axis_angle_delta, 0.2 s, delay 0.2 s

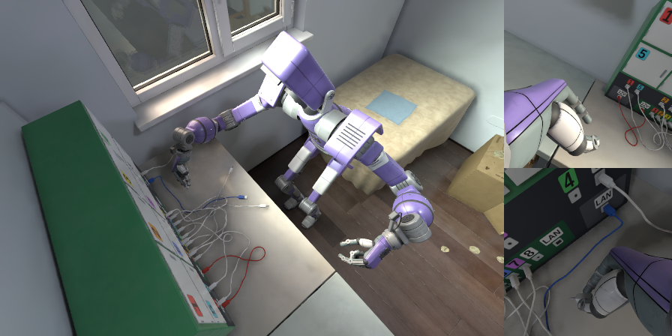R 612 -247 66, 16 74 -65, 54 -62 -57, 1, tips 15 35 124, 16 59 125, 6 44 65, -10 42 57. L 359 402 163, 42 -73 -54, -86 -50 0, 12, tips 15 -27 124, 15 -66 126, 7 -43 74, -10 -40 66. Base. Camera 674 400 1006, -30 -45 -84, -76 64 -7

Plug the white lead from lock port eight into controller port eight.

right position: 2.6 2.4 1.2; rotation: 0.17 0.18 -0.97 14.8; gripper: 0.0; thumb: 0.0 0.6 -0.2; index: 0.1 -0.6 -0.2; middle: 0.0 0.0 0.0; ring: 0.0 0.0 0.0
left position: 0.0 0.0 0.0; rotation: -0.03 0.56 0.83 0.1; gripper: 1.3; thumb: 0.0 0.0 0.1; index: 0.0 0.0 0.0; middle: 0.0 0.0 0.0; ring: 0.0 0.1 0.0
base: 0.0 0.0 0.0
